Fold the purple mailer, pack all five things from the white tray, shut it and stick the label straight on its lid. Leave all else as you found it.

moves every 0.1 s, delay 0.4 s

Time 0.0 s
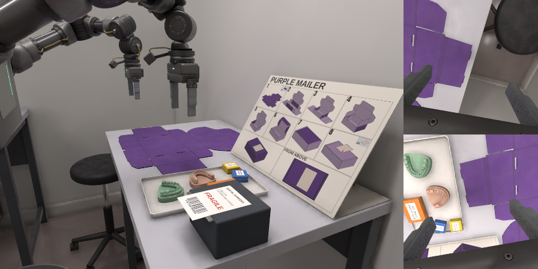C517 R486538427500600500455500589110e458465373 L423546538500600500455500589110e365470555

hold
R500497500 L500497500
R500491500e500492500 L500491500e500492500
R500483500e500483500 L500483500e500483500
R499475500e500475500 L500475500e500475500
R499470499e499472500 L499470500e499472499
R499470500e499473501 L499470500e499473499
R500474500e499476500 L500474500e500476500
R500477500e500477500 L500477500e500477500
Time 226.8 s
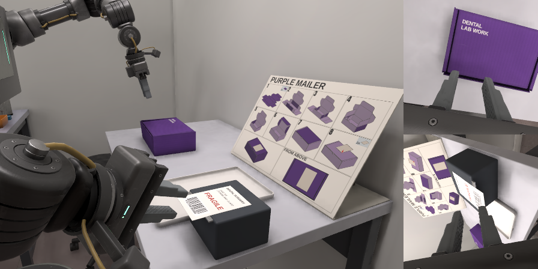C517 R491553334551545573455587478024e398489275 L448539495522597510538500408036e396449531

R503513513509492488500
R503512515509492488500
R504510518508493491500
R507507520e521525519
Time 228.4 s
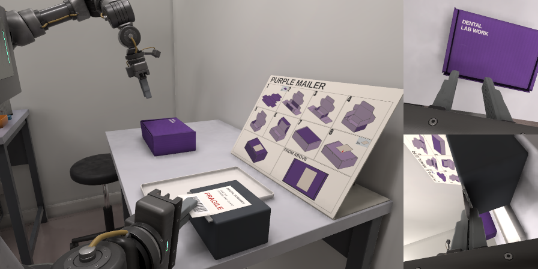C517 R496563350543510590488599495000e431504293 L448539495522597510538500408036e396449531

R495485497
R494473497
R497461506
R498455518
R497459534
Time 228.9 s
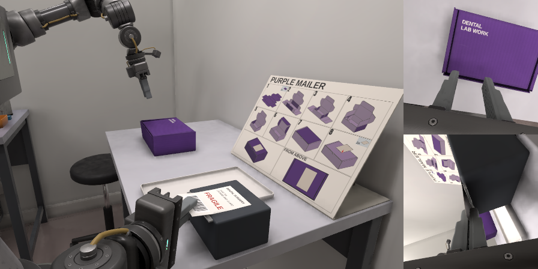C517 R495562350542510590487599495000e429503291 L448539495522597510538500408036e396449531

R494469546
R491480555499500501500
R490488559
R489493560
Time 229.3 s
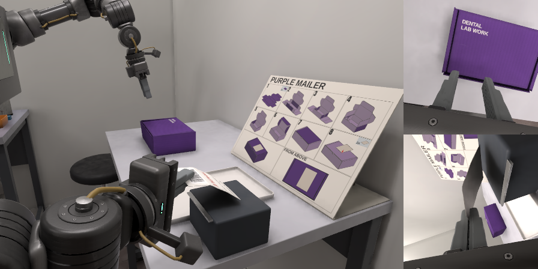C517 R494548353543510590487599495000e421494284 L448539495522597510538500408036e396449531

R488496561500500501500
R487498561500501501500
R486498561499501501500
R484500561
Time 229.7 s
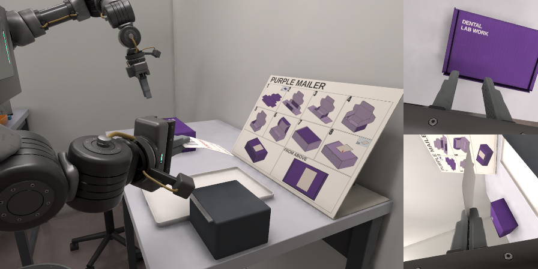C517 R491540374543511590486599494000e419491283 L448539495522597510538500408036e396449531

R483500561500500501500
R481501559500500501500 L508501499
R480502558500501501500e535516537 L518502496
R479503557499501501500 L527503494
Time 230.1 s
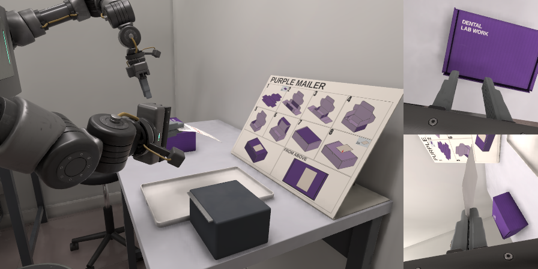C517 R486540397543512589485599493000e428494289 L448539495522597510538500408036e396449531

R479504556 L530503493
R478504555 L530504494
R477505554500500501500e526525550 L529504494
R478506553500501501500e523526553 L529503494
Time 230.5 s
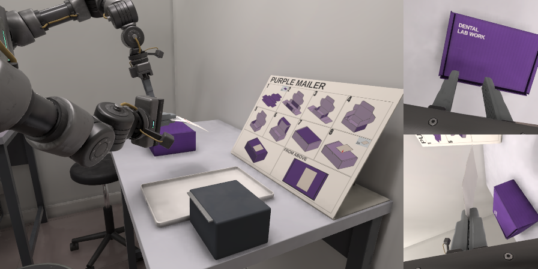C517 R479540420544513589484598493000e441500301 L452539494522597510538500408036e397450529

R479507551500501501500e519526554 L529503494
R481508549e514526553 L529503494
R481508548500500501500 L529503494
R482508546499501501500 L529503493
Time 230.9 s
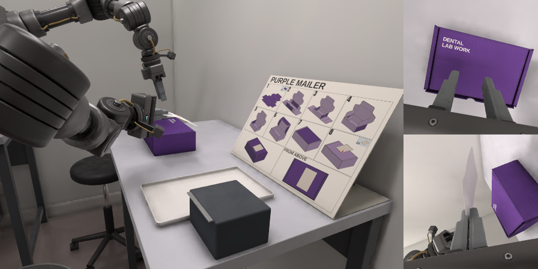C517 R471542441544514589483598493000e453509319 L464540491522597510538500408036e402453522

R483508544499501501500 L529503494
R484508542 L521503495
R485509540e498517545 L511501498
R489507529
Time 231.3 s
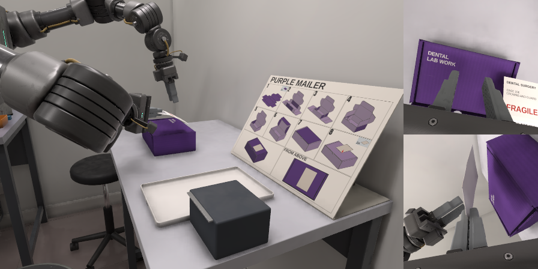C517 R464545460544515588482598493000e459519339 L475542489522597510538500408036e407456512

R493503515
hold
hold
hold
